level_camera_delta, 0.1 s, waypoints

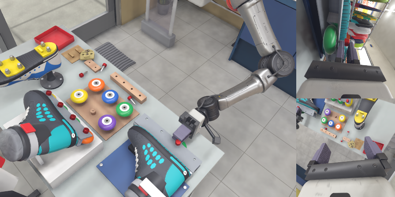R -255 472 943, -6 72 -69, -98 7 16, 94. L 147 761 426, -70 0 -72, 0 -100 0, 11. Camera 865, 4 79 61, 100 -6 0

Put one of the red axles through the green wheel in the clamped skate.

R500500500 L500500501500501501507
